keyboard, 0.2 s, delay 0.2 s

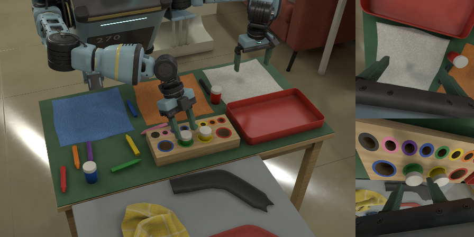R 36 883 934, 30 89 -35, 75 1 66, 53. L 279 847 1248, 0 100 0, -94 0 -35, 110. Base. Camera 1731, 1 67 75, 100 -1 0

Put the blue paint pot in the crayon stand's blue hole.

R> a36 r2 s15 z2
